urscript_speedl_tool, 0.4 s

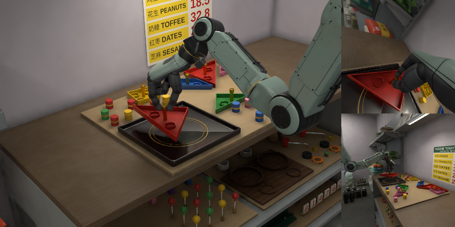R -46 606 1216, -4 100 1, -99 -4 15, 4, tips 20 39 148, 22 70 150, 8 54 78, -13 51 69. Base. Camera 726, -2 46 89, 100 4 0

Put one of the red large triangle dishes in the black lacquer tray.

speedl(in_tool([0.081, 0.046, 0.064, 0.00, 0.01, -0.31]), a=5)
rq_move(255)
set_thumb([0.000, 0.000, 0.000])
set_index([0.000, 0.000, 0.000])
set_middle([0.000, 0.000, 0.000])
set_ring([0.000, 0.000, 0.000])
set_base([0.000, 0.000, 0.000])
